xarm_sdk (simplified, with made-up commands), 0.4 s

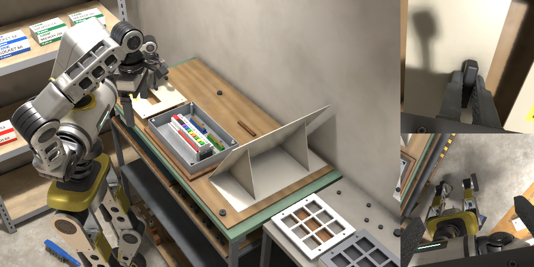R 297 -166 533, 0 0 -100, 0 -100 0, 110. L 101 560 80, 0 0 -100, -72 -70 0, 13. Base. Camera 664 -1083 1281, -16 74 -66, 98 19 -3
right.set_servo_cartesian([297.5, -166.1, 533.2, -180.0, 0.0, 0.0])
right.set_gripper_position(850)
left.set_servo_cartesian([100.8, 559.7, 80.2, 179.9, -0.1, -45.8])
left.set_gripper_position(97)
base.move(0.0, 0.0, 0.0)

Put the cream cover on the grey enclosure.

right.set_servo_cartesian([297.5, -166.9, 532.9, -179.9, 0.0, 0.0])
left.set_servo_cartesian([156.4, 505.9, 144.4, 179.8, -0.1, -46.0])
left.set_gripper_position(0)
